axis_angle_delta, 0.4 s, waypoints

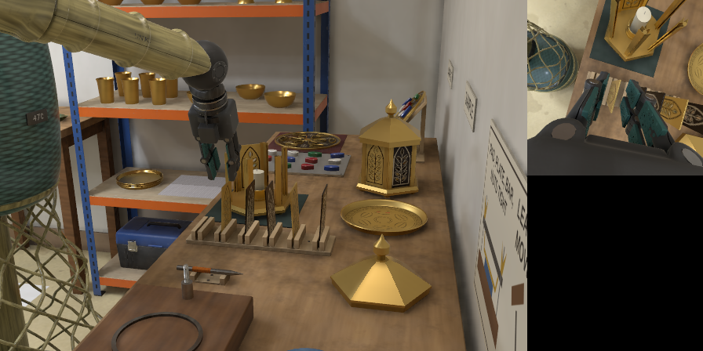R 631 37 159, -6 38 -92, 99 15 0, 30. Base. Camera 1130 -951 502, -37 88 -31, 93 38 -2

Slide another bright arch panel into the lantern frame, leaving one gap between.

position: 0.1 0.0 -2.4; rotation: -0.59 0.16 -0.79 1.1
base: 0.0 0.0 0.0
